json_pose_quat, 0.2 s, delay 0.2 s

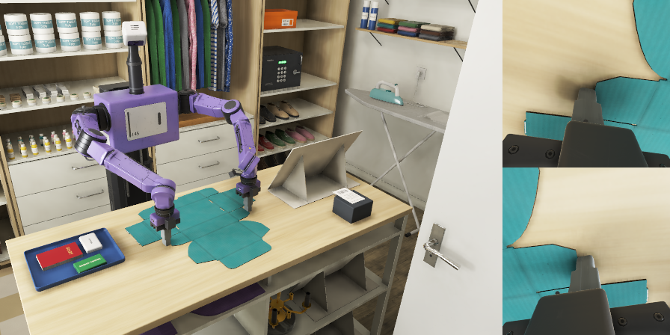R 641 -207 12, 0 -1 -100, 0 -100 1, 0. L 638 179 12, 0 1 -100, 1 -100 -1, 0. Base. Camera 1767 -796 923, -68 59 -44, 64 76 4
{"right": {"position": [0.641, -0.207, 0.012], "rotation": [0.003, 1.000, 0.002, 0.000], "gripper": 0.000}, "left": {"position": [0.638, 0.179, 0.012], "rotation": [0.007, -1.000, -0.004, -0.001], "gripper": 0.000}, "base": [0.000, 0.000, 0.000]}

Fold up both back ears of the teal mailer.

{"right": {"position": [0.641, -0.206, 0.019], "rotation": [-0.103, 0.995, 0.002, 0.000]}, "left": {"position": [0.638, 0.176, 0.018], "rotation": [-0.100, -0.995, -0.005, -0.004]}}
